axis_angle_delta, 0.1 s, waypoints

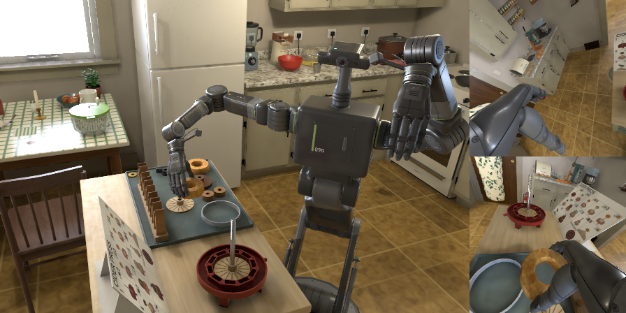R 295 -482 155, -11 34 -93, 96 28 -1, 96, tips 14 -14 122, 20 110 122, 4 108 125, -13 105 121, -28 105 102. L 529 214 591, 0 0 -100, -100 0 0, 96, tips 15 12 123, 21 -106 124, 4 -106 125, -13 -107 122, -28 -104 102. Base. Camera 1484 210 999, -82 -35 -46, -40 91 3

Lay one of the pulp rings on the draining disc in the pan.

right position: 6.6 7.6 4.4; rotation: 0.00 -0.11 0.99 4.9; gripper: 9.3; thumb: -0.2 1.7 0.3; index: 0.0 -1.4 0.4; middle: 0.0 -1.1 0.1; ring: 0.0 -0.6 0.1; little: 0.0 0.0 0.0
left position: 0.0 0.0 0.0; rotation: 0.78 0.47 -0.41 0.1
base: 0.0 0.0 0.0
